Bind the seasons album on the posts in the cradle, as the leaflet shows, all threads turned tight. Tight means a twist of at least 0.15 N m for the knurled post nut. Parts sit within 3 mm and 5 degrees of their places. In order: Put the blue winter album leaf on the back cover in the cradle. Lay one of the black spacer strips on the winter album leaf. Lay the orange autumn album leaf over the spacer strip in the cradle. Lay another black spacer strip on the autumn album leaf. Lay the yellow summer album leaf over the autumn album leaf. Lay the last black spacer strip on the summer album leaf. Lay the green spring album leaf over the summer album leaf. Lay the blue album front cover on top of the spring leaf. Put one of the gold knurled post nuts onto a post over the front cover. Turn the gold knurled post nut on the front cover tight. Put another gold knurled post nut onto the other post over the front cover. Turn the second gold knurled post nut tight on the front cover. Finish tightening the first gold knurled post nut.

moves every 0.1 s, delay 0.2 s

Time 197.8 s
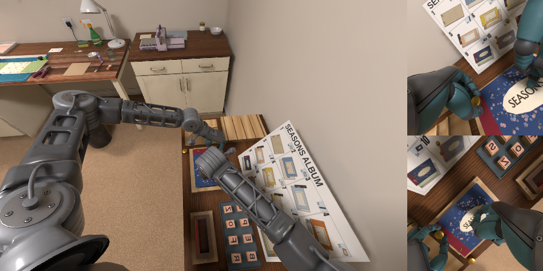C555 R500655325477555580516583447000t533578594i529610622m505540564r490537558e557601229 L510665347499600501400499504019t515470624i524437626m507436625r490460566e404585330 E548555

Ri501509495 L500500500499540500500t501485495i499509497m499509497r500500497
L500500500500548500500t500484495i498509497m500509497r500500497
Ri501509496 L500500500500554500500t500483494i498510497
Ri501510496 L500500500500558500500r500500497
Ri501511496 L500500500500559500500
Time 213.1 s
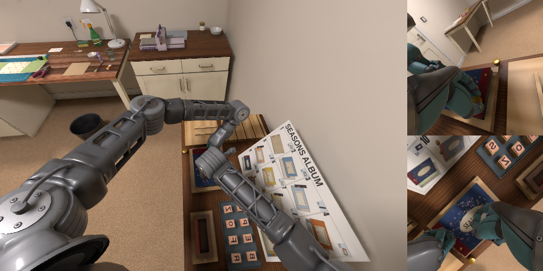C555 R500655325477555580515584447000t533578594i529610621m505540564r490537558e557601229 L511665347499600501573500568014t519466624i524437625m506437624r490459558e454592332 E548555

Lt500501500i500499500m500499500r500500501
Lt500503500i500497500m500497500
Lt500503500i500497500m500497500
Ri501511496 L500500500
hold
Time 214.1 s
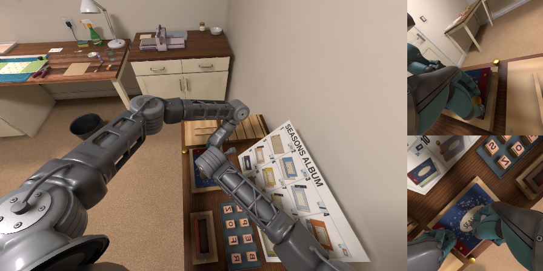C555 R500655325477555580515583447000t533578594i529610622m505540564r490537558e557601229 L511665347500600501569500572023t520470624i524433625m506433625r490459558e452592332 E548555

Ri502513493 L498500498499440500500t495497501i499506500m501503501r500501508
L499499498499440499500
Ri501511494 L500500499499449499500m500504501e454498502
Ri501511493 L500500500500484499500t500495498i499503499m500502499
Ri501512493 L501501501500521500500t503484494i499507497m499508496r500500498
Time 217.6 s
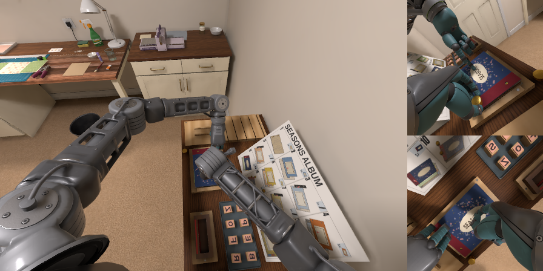C555 R500655325478555580515583447000t533578594i528610622m505540564r490537558e557601229 L510665347500600500512500599016t517468624i524436625m506437625r490460564e443594333 E548555

Ri501508496 L500500501500545501500t498483494i499511497m500508497e525493496
L499500501500534500500t496481493i498513496m500508497r500499497
Ri502508496 L499500501500518500500t495479492i498514495m500509496r500499497
Lt492479491i498516495m500510496
Lm500509496r500499497
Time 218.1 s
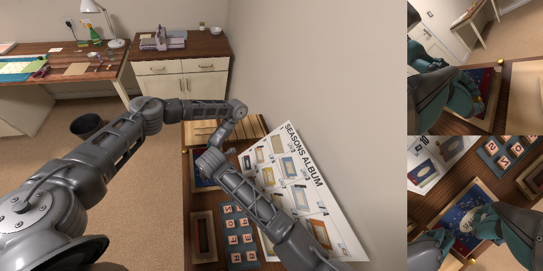C555 R500655325477555580515583447000t533578594i528610621m505540564r490537558e557601229 L511665347500600500572500569014t522466623i524436625m506438624r490459560e453592332 E548555

Lt490479491i498515495
Lt495485495i498510497m501506498r500499499
Ri501508497 Lt498496499i499502499m501502499r500500501
Lt500502500i500498500m500499500r500501502
Lt500503500i500496500m500497500
hold
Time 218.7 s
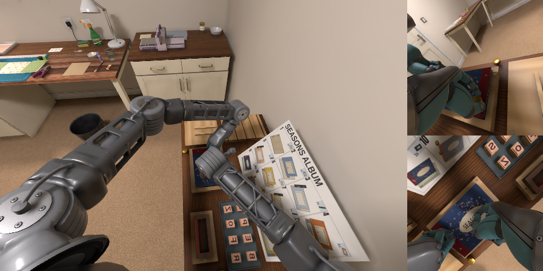C555 R500655325477555580515583447000t533578594i529610621m505540564r490537558e557601229 L511665347499600500573501568015t523466623i525435626m505438624r490458557e454592332 E548555

hold
L500501500501494500500t500501500
L499501499501474500500
L498500498500453500500
Ri501508497 L498500499500442500500m500501499e463504505
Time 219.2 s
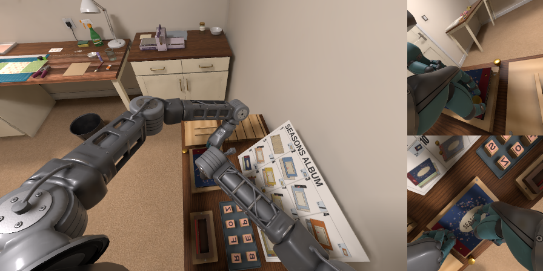C555 R500655325477555580515583447000t533578594i529610621m505540564r490537558e557601229 L511665347499600501564500577021t523469623i525432626m505435625r490459558e452593332 E548555

L499500499500440499500t492499501i499506500m501503501r500501508
L500499498500440499500m501498501
Ri501509496 L499499498499448499500i499506500e453497502
Ri501509495 L500499500499484499500t499495499i499502499m500502499r500500501
L501500501499521499500t504484494i499506497m500508497r500499498
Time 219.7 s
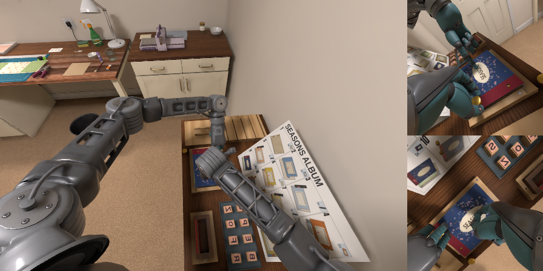C555 R500655325477555580515583447000t533578594i529610622m505540564r490537558e557601229 L510665347499600501471499596020t515470625i524437626m506434625r490460566e430594334 E548555

L503500501499541500500t502477491i498511496m500513495r500500497
Ri500507497 L502500501500545500500t499481493i498510496m500510496r500500497
L501500500500546500500t496480492i498512496m500510496r500500497e539497497
L501500500500546500500t494479491i498514495m500511495r500500497
L501500500500546500500t492479491m500510496r500500497
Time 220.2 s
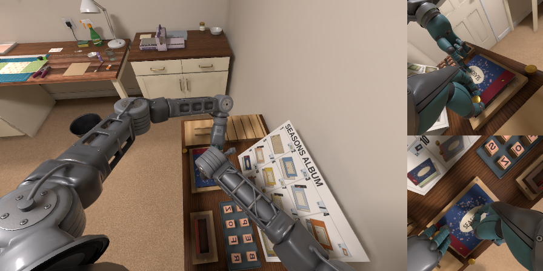C555 R500655325478555580515583447000t533578594i529610621m505540564r490537558e557601229 L510665347500600500526500597014t523466623i523437625m505437624r490460562e445594333 E548555

L500499500501542501500t489480491r500499497
L502499500501527501500t488481492i498512496r500499497
L503499500500512500500i499509497m501511495r500499497
L503499499
Lt487483493i499507498m501512495r500499498
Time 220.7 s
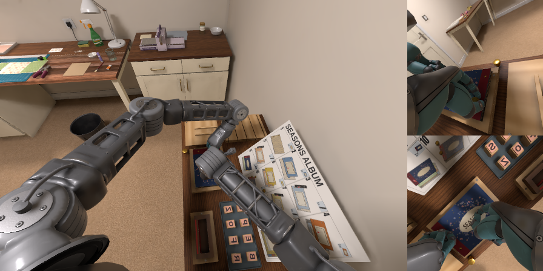C554 R502654327477556580516583447000t533578594i529610621m505540564r490537558e559600231 L512665350499600500573501569008t523462622i523441624m505437624r490459558e455592334 E548555

Lt489484493i499506498m500512495
Lt494493497i499503499m500506498r500499500
Ri500506498 Lt502500500i500498501m499501500r500501501
Lt502503500i500495501m500499500r500501501
Lt501504500i501495500m500498499
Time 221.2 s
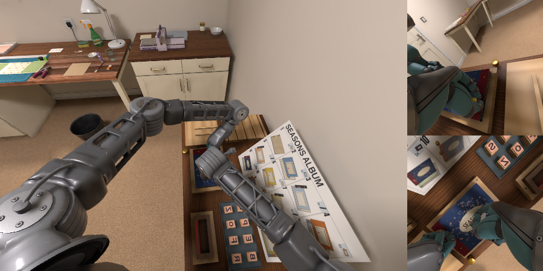C554 R502654327477556580516583447000t533578594i529611621m505540564r490537558e559600231 L512664350499600500573501568009t522463622i523443624m506435625r490458556e455592333 E548555

Li500496500
hold
hold
Ri501507497 L500500499500499500500
L499500499500485500500i500501499
Ri501507496 L498500498500463500500e482501504
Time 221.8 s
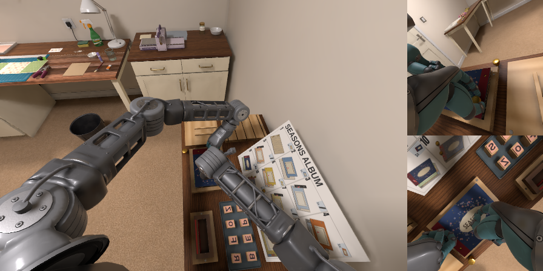C555 R500655325478556580515583447000t533578594i529610622m505540564r490537558e557601229 L510665347499600500573500568017t524466622i524437624m506433624r490459557e453593331 E548555

Ri501508496 L498500499500446500500i500502499m500502500
Ri501507496 L498500499500441500500t497501501i499498501m501499501r500500502
Ri501507497 L499500499500440499500t492506502i499495502m501503501r500501509e451502504
L499500499500440499500
Ri501505498 L499500500499465500500m500504500
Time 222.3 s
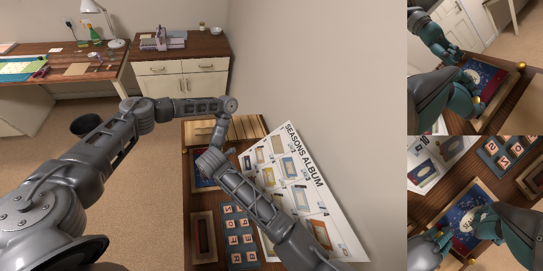C555 R500655325477555580515583447000t533578594i529610621m505540564r490537558e557601229 L510665347499600501508499600019t522468623i524436624m506433625r490459558e438594333 E548555

Ri501505498 L499500501499505500500t498499500i500501500m499500500
L501501501500535500500t500487497i500506499m499505498r500500499
Ri500506498 L501501501500544500500t502477493i499511497m500510496r500500497e540499499
L500501500500545500500t502474490i499513496m500513495
L500500500500545500500t500485495i499508498m500508497r500500497
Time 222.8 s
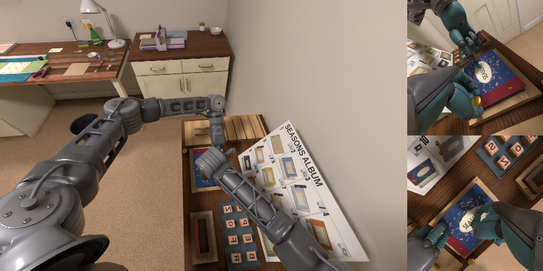C555 R500655325477555580515583447000t533578594i528610621m505540564r490537558e557601229 L510665347500600500496500600018t516468624i523435625m506436625r490460565e439595333 E548555

L499500500500545501500t498483494i499509497m500508496r500500497
L499500500501545501500t495481492i498511496m500508496e525492497
L499500501501535501500t492479491i498513495m501508496r500499497
L500500501500518500500i498511496m501509496r500499497
Lt489481492i499512496
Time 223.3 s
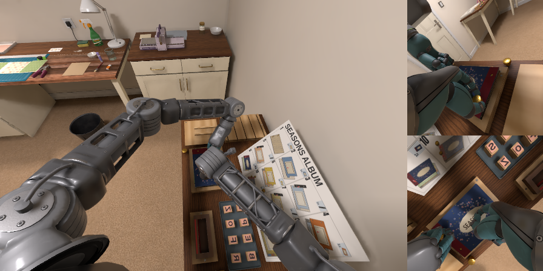C555 R500655325477555580515583447000t533578594i528609621m505540564r490537558e557601229 L510665347500600500567500574013t524465623i523436625m505438624r490460560e453592332 E548555

Lt488481492r500499497
Ri501507497
Lt492487495i499509498m501506498r500499499
Ri501508497 Lt497496499i499502499m500502499r500500501
Lt500501500i499498500m500499500r500501502
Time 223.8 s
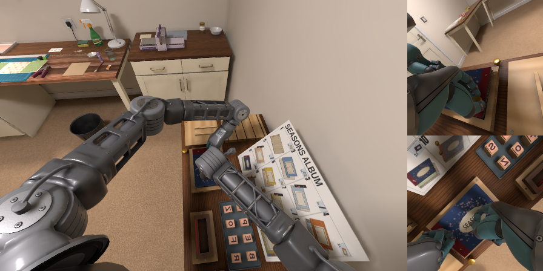C555 R500655325477555580515583447000t533578594i529609622m505540564r490537558e557601229 L511665347499600500573500568014t525465623i524435625m505438624r490458557e454592332 E548555

L499500501t500502500i499498500m500498500
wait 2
L499500500500495500500
L499500499500474500500i500502500
L498500498500453500500m500501499
L498500499500442500500
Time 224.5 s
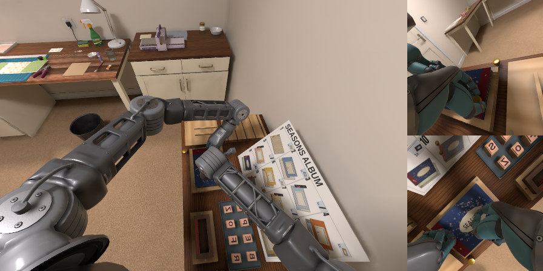C555 R500655325477555580515583447000t533578594i528610622m505540564r490537558e557601229 L510665347499600500570500572018t525467623i523433625m505435624r490459558e452593332 E548555

Ri502508496 L499500499500440500500t490506502i500503501m501503501r500501508e453502504
L500500498500440499500i500503501m501497502
L500499499500449499500i500504500
L500499500499484499500t498494498m500501499
L501500501499521499500t501482495i499507497m500508497r500500498e520499500
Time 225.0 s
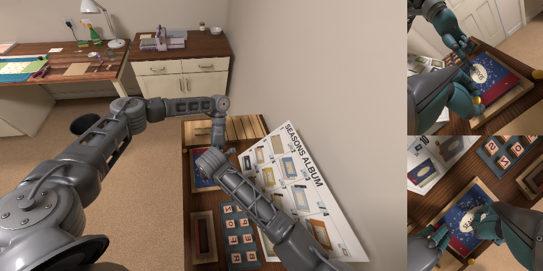C555 R500655325477555580515583447000t533578594i529610621m505540564r490537558e557601229 L510665347499600501478499598022t516472625i524436626m506435625r490460565e430594333 E548555

L503500501500541500500t503473490i498511495m500513494r500500497
L502500501500545500500i498512495
Ri501507497 L501500500500546500500t499477491i498515495m500512496r500500497
L501500500500546500500t495478491m500511496r500500497
L500500500500546501500e529492497
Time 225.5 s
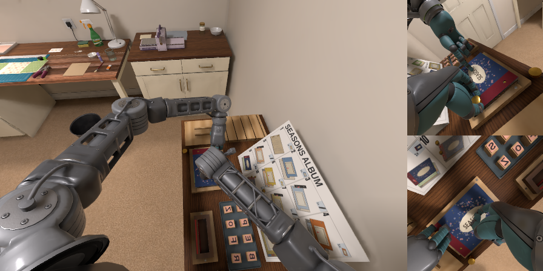C555 R500655325477555580515583447000t533578594i529610621m505540564r490537558e557601229 L510666347500600500519500598014t521466623i524437625m506437624r490460563e445595333 E548555

L500500501501541501500t489479491i498516494r500499497
L501499501501526500500
L501499501500511500500t486481492i498513495r500499497
L502499499i498509497m500512495
Li498506498m500513494r500499498
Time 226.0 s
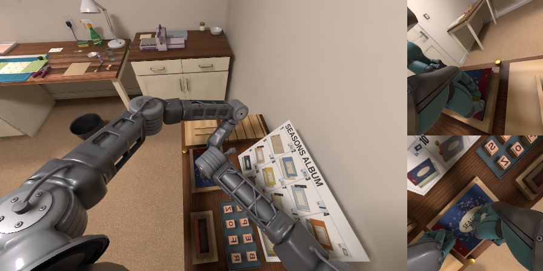C554 R502654327477555580515583447000t533578594i529610621m505540564r490537558e559600231 L512664350499600501572500569009t523463622i524442624m505437624r490459559e455591334 E548555

Lt493483493i499502500
Ri500507498 Lt496492497i500501500m500507498
Lt501500500i501500500m501500500r500501501
Ri500506498 Lt500502500i501498499m500498500
Ri500505498 Lt499504500i500497500m500496500
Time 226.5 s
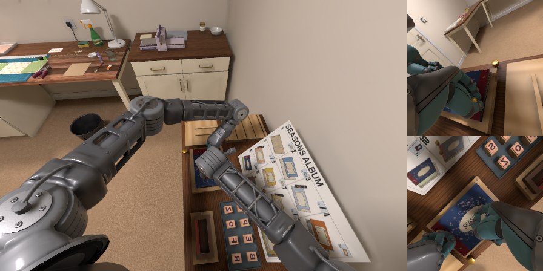C554 R502654327477556580516583447000t533578594i529611622m505540564r490537558e559600231 L512664350499600500573501568009t521463623i524444623m506435625r490458557e455591334 E548555

Ri500504498
hold
Lm500501500
Ri500506497 Li499500499m500503500
L501501497500485499500
Ri501507496 L500501496500462499500
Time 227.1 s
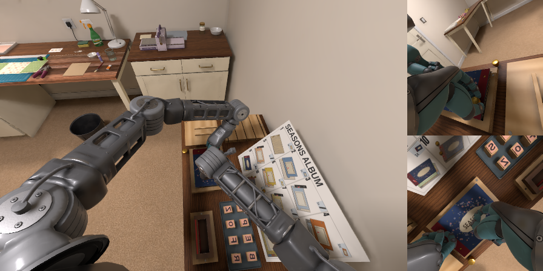C555 R500655324478556580515583446000t533578594i529610622m505540564r490537558e557601229 L510665348499600500574501568016t520467623i524441623m506432625r490459557e453592332 E548555

Ri501508496 L499500497500445500500
L500500498500440500500t498501501i500498501m501501500r500500502e460504505
L501500499500440499500t495505501i500493502m501505500r500501509
Ri501507497 L500499499500440499500t495504501i500494502
L499500500499465500500t497496499i499500500m500503498r500500505
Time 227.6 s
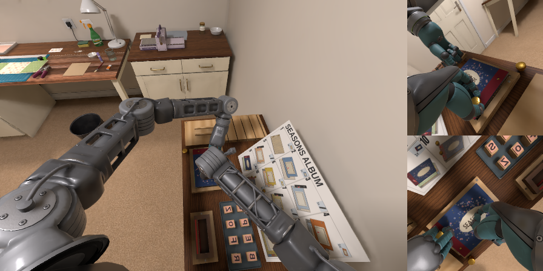C554 R502654327477556580515583447000t533578594i529610621m505540564r490537558e559600231 L512664349499600501508499600019t519469623i524437624m506434625r490459559e440593336 E548555

L499500501499504500500t500484495i499507498m499506496r500499499
L501501502500534500500t502474491i498513497m499512494r500500497e533499500
Ri500507497 L501500501500544500500t501480493i499509497m499511495r500500497
L500500501500546500500t499479492i499510497m500512495r500500497
L500500500500546500500i499512496m500512495r500500497
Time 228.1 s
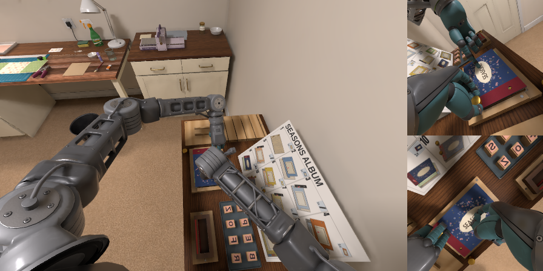C555 R500655325477555580515583447000t533578594i529610621m505540564r490537558e557601229 L510665347500600500495500600016t519466623i523436625m506436625r490459563e439594333 E548555

L500500500500546501500t494480492e531495496
L500500500501545501500t491481492r500499497
L499500501501535501500t488481492m501508496
Ri501507498 L500500501500518500500t487483493m501510496r500499497
hold
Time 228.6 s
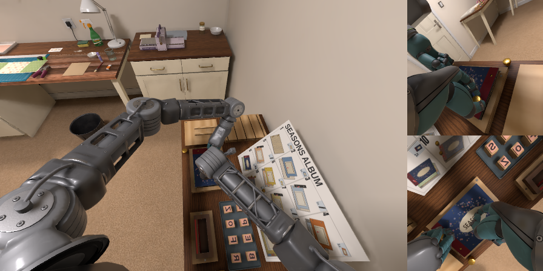C555 R500655325477555580515583447000t533578594i529610621m505540564r490537558e557601229 L510665347500600500567500574010t525463622i524438624m505438624r490459559e452593332 E548555

Lt487484493i499505498m500513495r500499498
Ri501508496
Lt491489496i499504499m500509496
Lt498497499i500501500m501503499
Ri500507497 Lt501501500i500499500m501499500r500501501
Lt500503500i500497500m500497500
Ri500506497 Lt499505500i500496500m500496500
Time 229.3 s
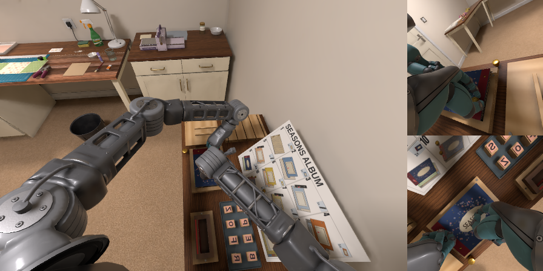C554 R502654327477556580516583447000t533578594i529610621m505540564r490537558e559600231 L512664350499600500573501568010t523463622i523440624m505436625r490457556e455592334 E548555

hold
hold
L500500499m500501500
Ri501506498 Lm500501500
L500497500
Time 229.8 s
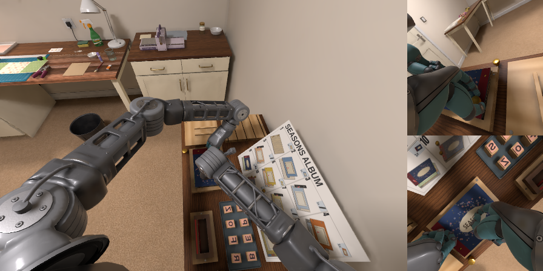C555 R500655325478555580515583447000t533578594i529610621m505540564r490537558e557601229 L510665347500600500573500568019t523468622i523435624m505432625r490458557e453593331 E548555

L500494500
L500490500
L499489500
L499490499t499502501r500500501
L500493499t496505502i500498501m500499500r500501505
L500496499t494506502i500497501m501499500r500501505
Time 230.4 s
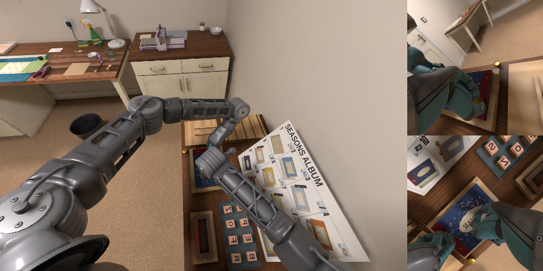C555 R500655325477556580515583447000t533578594i529610621m505540564r490537558e557601229 L510661348500600500573500568019t523468622i523435624m505432625r490458557e452591332 E548555

Lt494505501i500497501r500501506
Li500497501r500500504
Lt498502500m500499500r500500503
Lr500500502
R500502500 Lt499501500
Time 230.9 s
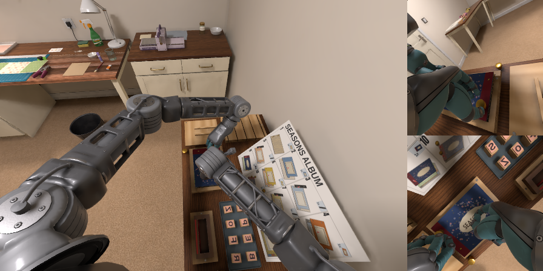C555 R500655325478556580515583447000t533578594i529610621m505540564r490537558e557601229 L510660347500600500573500568029t516475624i523431625m506431625r490459565e452591332 E548555

R500499500 L500500500
R501496499503500501500
R501493497505501501500
R502492494508501502500
R501493491511501503500i499498501
R502495489514502503500i499495502
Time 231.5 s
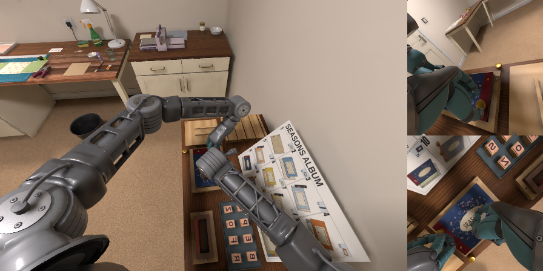C554 R502652326478552583514586450000t533578594i530615619m505540564r490537558e562600229 L512659349500600500573500568030t515475624i523431625m506431625r490460566e454590334 E548555

R502497488515502503500
R501498489513502503500i500497501
R501498492511501503500
R500498495507501502500
Ri500499500
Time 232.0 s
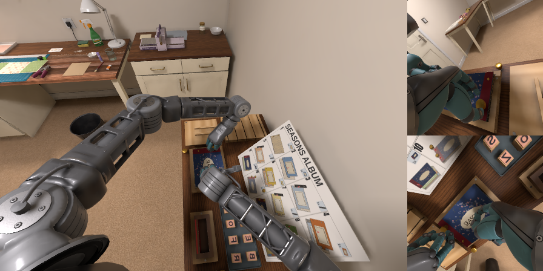C555 R501650319478531593508595470000t533578594i529611621m505540564r490537558e568606217 L510659347500600500573500568030t515475624i523431625m506431625r490460566e452591332 E548555

hold
hold
hold
Lt500502500i500498500m500498500
hold
L499499500
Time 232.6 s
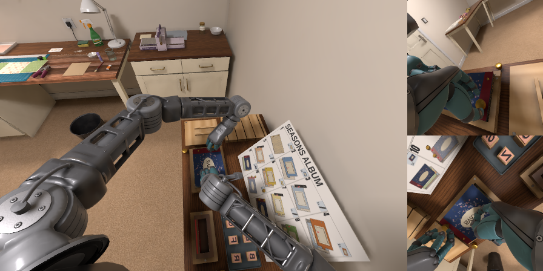C555 R501649318478527594507596474000t533578594i529610621m505540564r490537558e569607216 L510660347500600500573500568031t515476624i523430625m506430625r490460566e452591332 E548555

L496496500500497500500
L491493501500493500500
L480493501500485500500
L469494501500477500500e459495507
L459497501500469500500e446494506
L455499501500466500500e439493502
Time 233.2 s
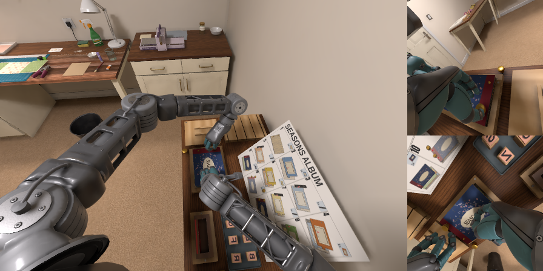C555 R502649318478527594507596474000t533578594i529610621m505540564r490537558e569607216 L505657347500600500563500578034t515477624i523429625m506429625r490460566e441590334 E548555

L454500501499464500500
L455500501499465500500
L457502501500467500500
L462505500500471500500
L473511500500479500500
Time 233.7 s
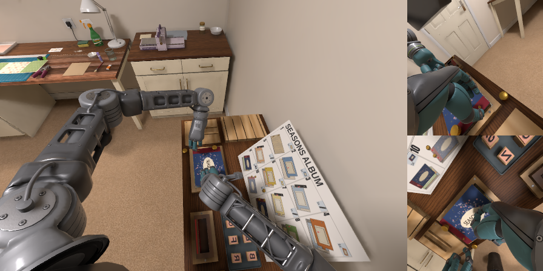C554 R503648321478527594507596474000t533578594i529610621m505540564r490537558e571606219 L485656350499600500508500600034t515477624i523429625m506429625r490460566e413585334 E548555

L484516500499487500500
L494517500
L498514500
L500508500
hold
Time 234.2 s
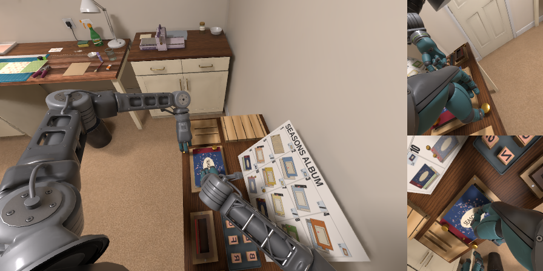C554 R503649321478527594507596474000t533578594i529610621m505540564r490537558e571606219 L475662350499600500481500598034t515477624i523429625m506429625r490460566e404584331 E548555

L501500500501500500500
hold
L500500500
L500502500
L500505500
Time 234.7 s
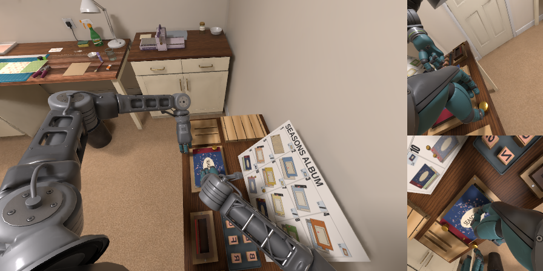C554 R503649321478527594507596474000t533578594i529610621m505540564r490537558e571606219 L475663350499600501481499598034t515477624i523429625m506429625r490460566e404584331 E548555

L500509500
L500513500
L500515500
L500515499
L500513499
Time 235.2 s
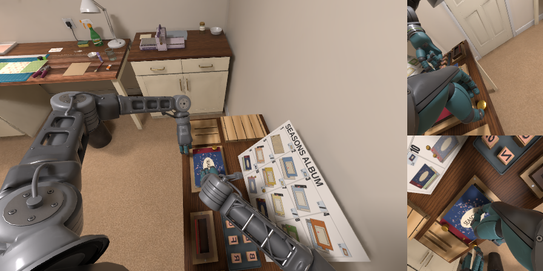C555 R501649318478527594507596474000t533578594i529610621m505540564r490537558e569607216 L473668348499600501481499598034t515477624i523429625m506429625r490460566e403587329 E548555

L500510499
L500506500
hold
hold
L500500500i500501500m500501500
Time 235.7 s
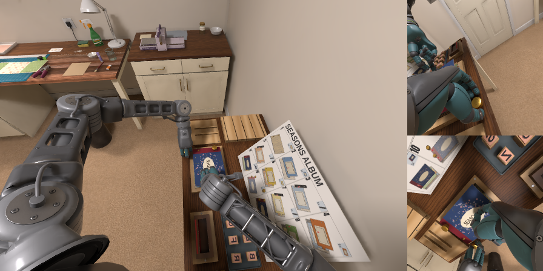C555 R501649318478527594507596474000t533578594i529610621m505540564r490537558e569607216 L473673347499600501481499598034t515477624i523429625m506429625r490460566e405588329 E548555

Lt500490500i500505500m500510500
hold
Lt500496500i500505500m500505500
Lt500502500i500505500
Lt500499499i500501499m500502499
Lt500494499i500502499m500504499r500500499
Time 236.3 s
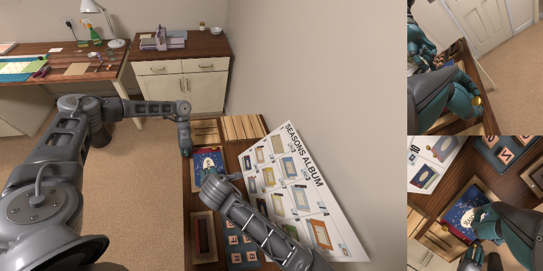C555 R501649318478527594507596474000t533578594i529610621m505540564r490537558e569607216 L473673348499600501481499598021t515471624i523434626m506436625r490460566e405588329 E548555

Lt500490498i500502499m500505498r500500497
Lt500493499m500504499
Lm500505499r500500497
Lr500500497
L500497500t500493498m500505498
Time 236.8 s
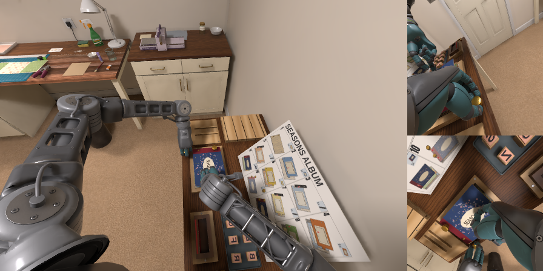C555 R501649318478527594507596474000t533578594i529610621m505540564r490537558e569607216 L473673348499600501481499598018t515470624i524436625m506437625r490460563e405588329 E548555

L500493500i499503499r500500497
L501482501
L501471501500499500500r500499497e492487499
L501467500500496500500e491486499
L502470499500493500500e490487498
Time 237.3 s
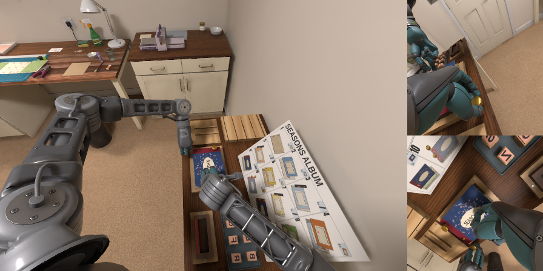C555 R501649318478527594507596474000t533578594i529610621m505540564r490537558e569607216 L473669348499600501481499598018t515470624i523437625m506437625r490460559e403586329 E548555

L505480498499488500500i500502500r500499499
L508490499500483500500
L508497499500480500500
L508499499500480499500
L508500498500480499500
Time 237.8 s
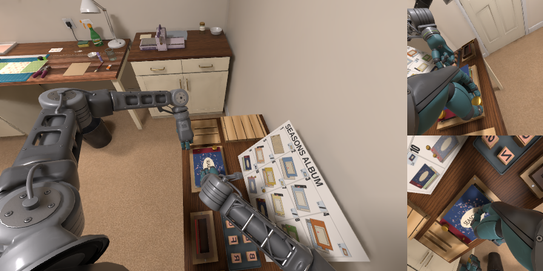C554 R503649321478527594507596474000t533578594i529610621m505540564r490537558e571606219 L477657350499600501462499592018t515470624i523437625m506437625r490458557e400581330 E548555

L509500498500480500500
L509500498500479500500
L508500499500479499500
L508500499500480499500
L508500499500480500500
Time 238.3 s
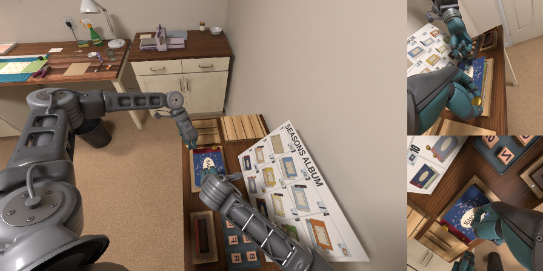C554 R503649321478527594507596474000t533578594i529610621m505540564r490537558e571606219 L482657349499600501431499573018t515470624i523437625m506437625r490458557e395579327 E548555

L509500498500480500500
L508500499500480500500
L508500499500480499500
L509499499500480499500
L509499498500480500500
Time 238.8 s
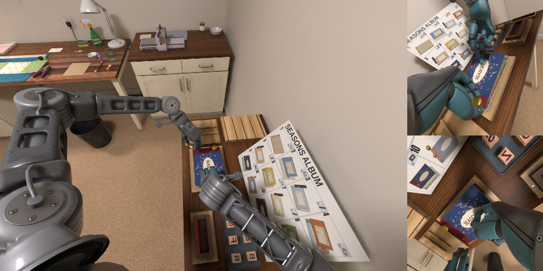C555 R501650318478527594507596474000t533578594i529610621m505540564r490537558e569607216 L484658346499600500411499545018t515470624i523437625m506437625r490458557e389578323 E548555

L508500498500479500500
L508500498500479500500
L508500498500480500500
L508501499500482499500
L507504499500484499500
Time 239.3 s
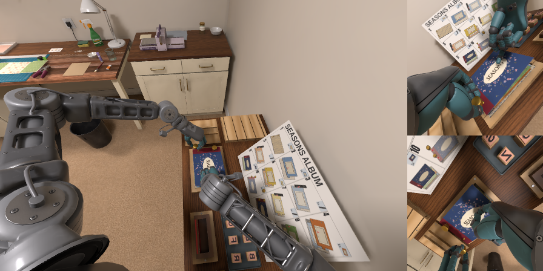C555 R501650318478527594507596474000t533578594i529610621m505540564r490537558e569607216 L488658345499600500401499510018t515470624i523437625m506437625r490458557e387576322 E548555

L505506499500489500500
L503507499500494500500
L501506500
L500503500500499500500
hold
